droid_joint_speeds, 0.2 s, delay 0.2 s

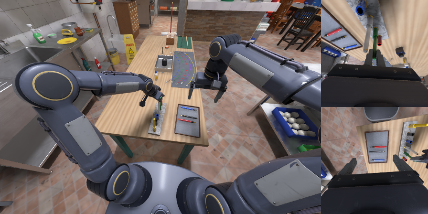R joints -18 18 13 81 -21 91 31, 429 -118 274, 0 0 -100, 0 100 0, 110. L joints -7 22 8 106 -25 30 -2, 521 106 133, 44 -25 -86, 50 86 0, 10. Torso joints 430. Camera 47 14 638, 62 11 -77, 18 -98 0

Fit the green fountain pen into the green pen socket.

[0.00, 0.00, 0.00, 0.00, 0.00, 0.00, 0.00, 0.00, 0.00, 0.00, 0.00, 0.00, 0.00, 0.00, 0.00, 0.75, 0.000]
